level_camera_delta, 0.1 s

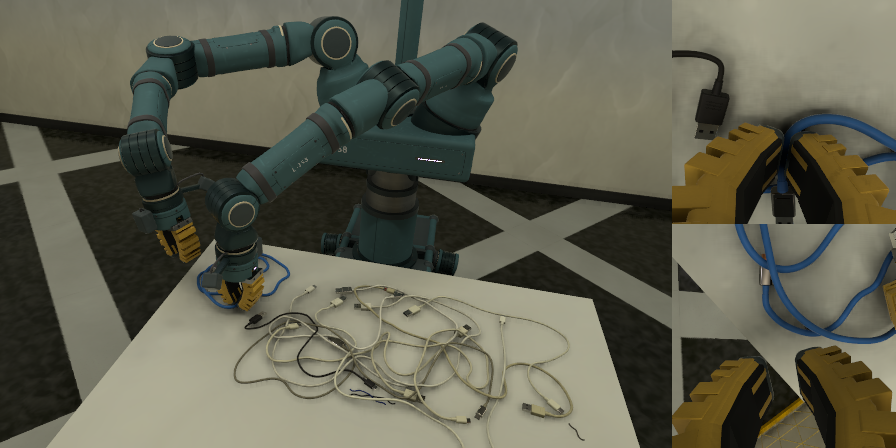R -268 538 743, 20 98 -7, 74 -19 -64, 18. L -153 591 675, 0 100 0, -90 0 44, 4. Camera 611, 2 53 85, 100 -3 0

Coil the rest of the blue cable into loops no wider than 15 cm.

R500500500500500500498 L501493497498504505502
